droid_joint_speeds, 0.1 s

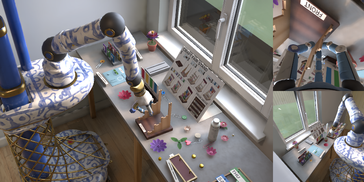R joints 49 51 14 124 17 -11 -146, 418 -231 57, 30 -8 -95, 5 100 -7, 20, tips 0 -20 147, 14 9 146, -14 9 146. Torso joints 502. Base. Camera -213 -1244 1320, 35 64 -69, 88 -48 0

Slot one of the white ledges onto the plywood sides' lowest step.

[0.01, -0.03, 0.00, 0.03, -0.01, 0.00, 0.01, 0.81, 0.000, 0.000, 0.000, 0.012, 0.006, 0.003, -0.010, 0.010, 0.004, 0.002, 0.000, 0.000, 0.00]
